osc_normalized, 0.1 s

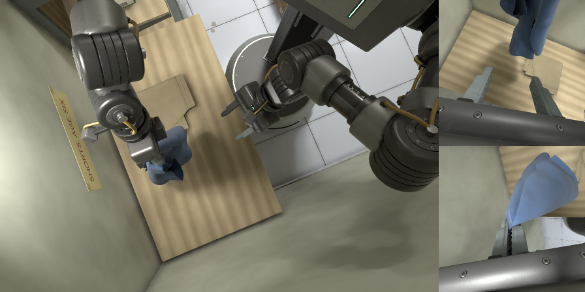R 649 -110 530, 26 38 -89, -51 -73 -46, 3. L 482 -18 400, 57 -28 -78, -44 -90 0, 60. Base. Camera 597 12 1226, -6 -4 -100, -54 84 0

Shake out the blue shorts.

[0.000, 0.000, 0.000, 0.000, 0.000, 0.000, 0.92, 0.000, 0.000, 0.000, 0.000, 0.000, 0.000, -0.10, 0.000, 0.000, 0.000]
